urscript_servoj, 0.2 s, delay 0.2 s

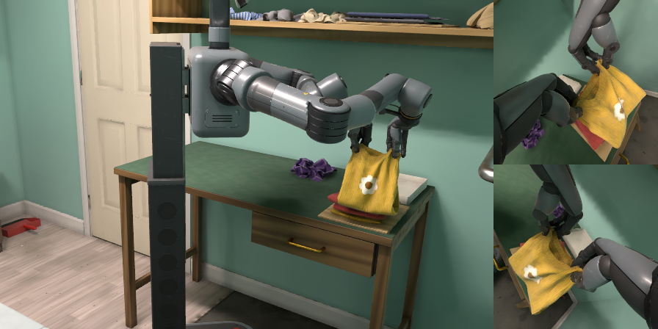R joints 48 67 -40 106 101 -68 -35, 566 -173 251, 1 0 -100, 23 97 0, 0, tips 15 43 121, 24 57 124, 6 60 125, -13 52 121. L joints 75 22 -75 111 43 -110 117, 482 -97 249, 1 0 -100, -94 -35 -1, 0, tips 19 -42 122, 25 -59 125, 6 -58 125, -13 -52 121. Torso joints 718. Base. Camera -117 -1508 637, 16 94 -29, 99 -16 3
servoj([0.8384, 1.1630, -0.6952, 1.8560, 1.7605, -1.1798, -0.6048]) # right
rq_move(255) # right
set_thumb([0.015, 0.043, 0.121]) # right
set_index([0.024, 0.057, 0.124]) # right
set_middle([0.006, 0.060, 0.125]) # right
set_ring([-0.013, 0.052, 0.121]) # right
servoj([1.3070, 0.3759, -1.3129, 1.9424, 0.7555, -1.9267, 2.0409]) # left
rq_move(255) # left
set_thumb([0.019, -0.042, 0.122]) # left
set_index([0.025, -0.059, 0.125]) # left
set_middle([0.006, -0.058, 0.125]) # left
set_ring([-0.013, -0.052, 0.121]) # left
set_torso([0.718])
set_base([0.000, 0.000, 0.0000])

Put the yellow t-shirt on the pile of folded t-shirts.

servoj([0.8800, 1.0811, -0.7578, 1.8714, 1.6693, -1.1446, -0.5006]) # right
rq_move(254) # right
set_thumb([0.020, 0.066, 0.110]) # right
set_index([0.024, 0.041, 0.117]) # right
set_middle([0.006, 0.051, 0.120]) # right
servoj([1.3713, 0.5590, -1.4034, 2.0777, 0.8344, -1.8256, 2.1019]) # left
set_thumb([0.021, -0.065, 0.110]) # left
set_index([0.023, -0.040, 0.117]) # left
set_middle([0.006, -0.049, 0.120]) # left
set_base([0.000, 0.000, -0.0001])
